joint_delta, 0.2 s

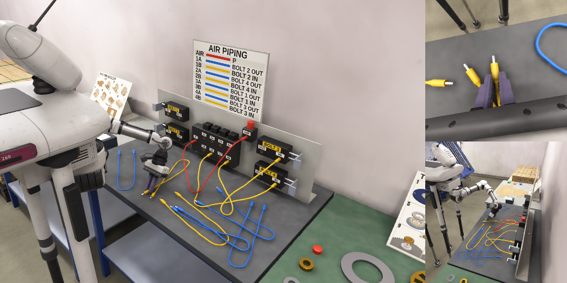R joints -68 99 107 117 -114 -91 134, 552 86 865, -50 -3 -87, -6 100 -1, 12. Torso joints 648. Base. Camera -150 -853 1705, 69 57 -46, 65 -76 4

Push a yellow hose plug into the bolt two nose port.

R499498502500501501501511 B500500500
